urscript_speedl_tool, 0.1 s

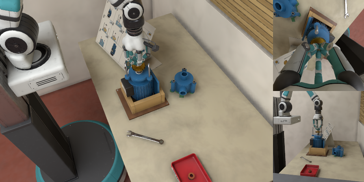R -53 711 725, 0 100 -1, -100 0 8, 10, tips 0 -13 147, 12 -4 147, 7 11 147, -8 10 147, -13 -4 147. Base. Camera 973, -6 78 62, 100 8 0

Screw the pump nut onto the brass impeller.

speedl(in_tool([0.000, 0.001, 0.040, -0.04, -0.07, 0.32]), a=5)
rq_move(240)
set_thumb([0.000, 0.000, 0.000])
set_index([0.000, 0.000, 0.000])
set_middle([0.000, 0.000, 0.000])
set_ring([0.000, 0.000, 0.000])
set_little([0.000, 0.000, 0.000])
set_base([0.000, 0.000, 0.00])
